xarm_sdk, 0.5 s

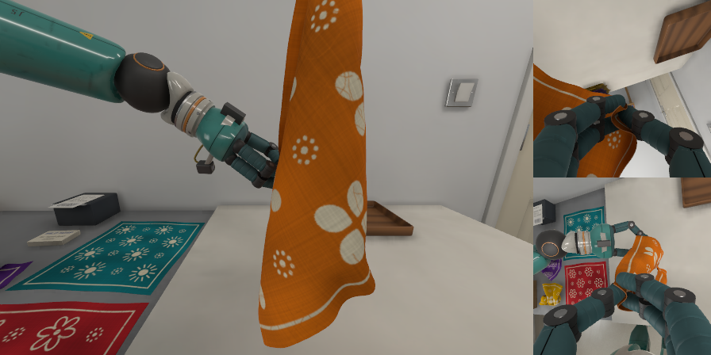R 387 -48 1244, 37 30 -88, -1 -95 -32, 0, tips 0 -4 144, 12 2 145, -12 5 145. L 500 -32 1007, 7 -83 -55, 93 -15 34, 0, tips 0 5 143, 12 -5 145, -12 -6 145. Base. Head 0 14. Camera 201 0 1075, 97 0 -24, 0 -100 0
right.set_servo_cartesian([386.9, -48.4, 1244.5, -159.8, -20.1, -7.6])
right.set_gripper_position(0)
right.move_thumb(0.0, -4.4, 143.8)
right.move_index(11.5, 2.4, 145.0)
right.move_middle(-11.5, 5.5, 145.4)
left.set_servo_cartesian([499.5, -32.4, 1006.8, 148.1, 49.9, 55.7])
left.set_gripper_position(0)
left.move_thumb(0.0, 5.1, 143.0)
left.move_index(11.5, -5.1, 144.7)
left.move_middle(-11.5, -6.0, 145.3)
base.move(0.0, 0.0, 0.0)
head.move(0.1, 14.0)

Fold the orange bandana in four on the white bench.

right.set_servo_cartesian([363.4, -46.3, 1239.1, -160.3, -20.2, -6.9])
right.move_thumb(0.0, 4.8, 139.4)
right.move_index(11.5, -3.5, 141.3)
right.move_middle(-11.5, -3.1, 141.4)
left.set_servo_cartesian([519.1, -37.6, 1026.5, 142.5, 36.4, 47.4])
left.move_thumb(0.0, -2.6, 139.2)
left.move_index(11.5, 1.0, 142.1)
left.move_middle(-11.5, 1.1, 141.8)
base.move(0.0, -0.2, 0.0)
